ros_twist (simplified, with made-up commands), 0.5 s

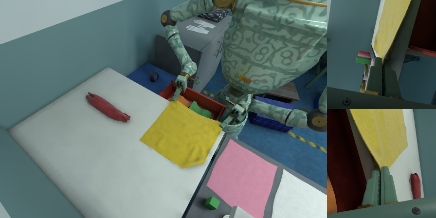R 380 -252 797, 90 18 -39, 40 2 92, 2. L 371 25 792, 98 -20 -8, -9 -1 -100, 2. Base. Camera 854 4 1405, -50 -34 -79, -61 79 4

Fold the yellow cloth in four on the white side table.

right_twist: {linear: {x: 0.023, y: -0.007, z: 0.093}, angular: {x: 0.00, y: 0.49, z: 0.03}}
right_gripper: {position: 0.003}
left_twist: {linear: {x: 0.021, y: -0.008, z: 0.091}, angular: {x: -0.03, y: 0.67, z: -0.04}}
left_gripper: {position: 0.003}
cmd_vel: {linear: {x: 0.000, y: 0.000}, angular: {z: 0.000}}
